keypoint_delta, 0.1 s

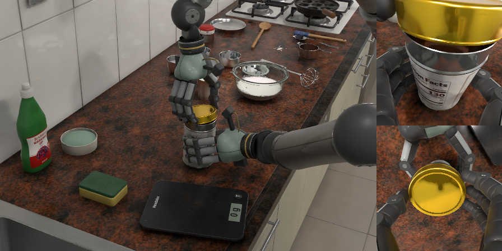R 39 601 1113, 13 98 -13, -72 1 -70, 78, tips 0 -51 145, 23 38 146, 0 45 147, -23 40 147. L 41 687 1109, -74 31 59, 63 1 78, 70, tips 0 49 145, 23 -37 147, 0 -38 146, -23 -38 146. Camera 1657, 1 50 87, 100 -2 0

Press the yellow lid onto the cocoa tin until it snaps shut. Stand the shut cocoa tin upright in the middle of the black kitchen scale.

R506501495484502493498503521t500537493i500482496m500474496r500479496 L499500501491501487510501511t500463493i500519497m500522496r500521496
